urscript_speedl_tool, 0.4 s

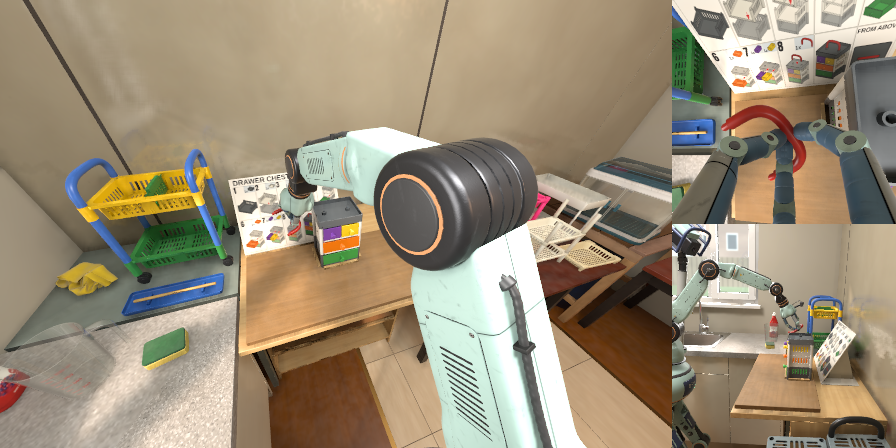R -136 412 573, -28 86 42, 89 39 -22, 6, tips 0 -6 145, 18 10 145, -6 4 146. Base. Camera 653, 0 61 79, 100 0 0

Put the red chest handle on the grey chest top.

speedl(in_tool([0.099, -0.008, -0.146, 0.43, 0.74, -0.77]), a=5)
rq_move(255)
set_thumb([0.000, 0.000, 0.000])
set_index([0.000, 0.000, 0.000])
set_middle([0.000, 0.000, 0.000])
set_base([0.000, 0.000, 0.000])
